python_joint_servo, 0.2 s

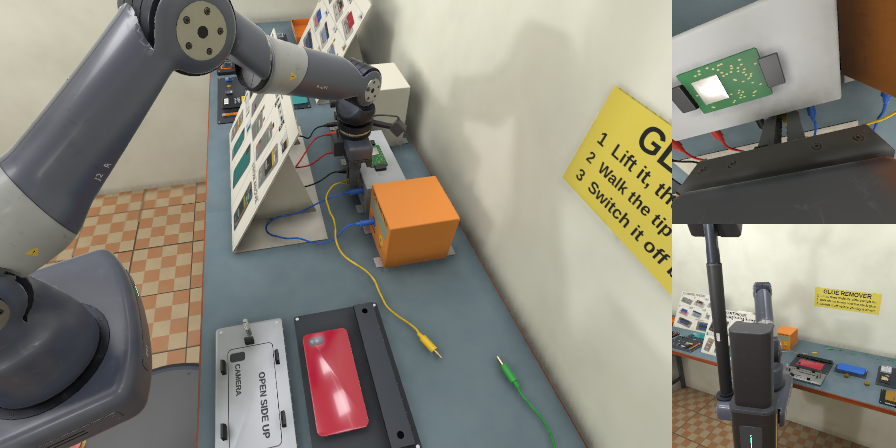R joints -17 65 51 0 64 32, 640 177 47, 0 0 -100, -27 -96 0, 10. Torso joints 513. Base. Camera 312 -378 602, 31 60 -74, 89 -46 0
arm.servo_j([-0.293, 1.132, 0.895, 0.006, 1.112, 0.562])
arm.gripper.move(0.010)
torso.move(0.513)
base.move(0.000, 0.000, 0.000)

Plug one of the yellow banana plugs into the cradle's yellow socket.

arm.servo_j([-0.297, 1.123, 0.914, -0.003, 1.096, 0.571])
arm.gripper.move(0.000)
base.move(0.000, 0.000, -0.001)
